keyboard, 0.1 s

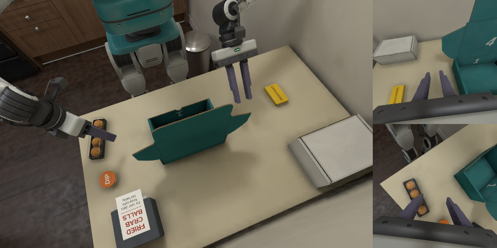R -310 574 254, 25 96 15, 88 -17 -44, 76. L 158 545 361, 25 71 -66, -94 0 -35, 30. Camera 1471, -5 90 44, 100 5 0

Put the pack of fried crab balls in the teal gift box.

R> a13 f4 w2 q8 j2
